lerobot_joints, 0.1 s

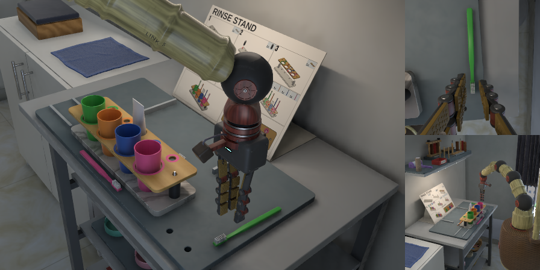R joints 68 52 17 49 0 60 -45, 329 -734 927, 1 -1 -100, -40 -92 1, 22. Torso joints 262. Base. Camera -259 -968 1519, 73 39 -56, 49 -87 5
{"j1.pos": 68.0, "j2.pos": 52.0, "j3.pos": 17.3, "j4.pos": 49.3, "j5.pos": 0.3, "j6.pos": 60.3, "j7.pos": -44.6, "grip.pos": 17, "t1.pos": 262.1, "forward.pos": 0.0, "left.pos": 0.0, "turn_left.pos": 0.0}

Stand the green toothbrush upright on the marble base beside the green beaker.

{"j1.pos": 67.9, "j2.pos": 54.1, "j3.pos": 17.6, "j4.pos": 48.4, "j5.pos": 0.3, "j6.pos": 59.1, "j7.pos": -44.5, "grip.pos": 17, "t1.pos": 262.0, "forward.pos": 0.0, "left.pos": 0.2, "turn_left.pos": 0.0}
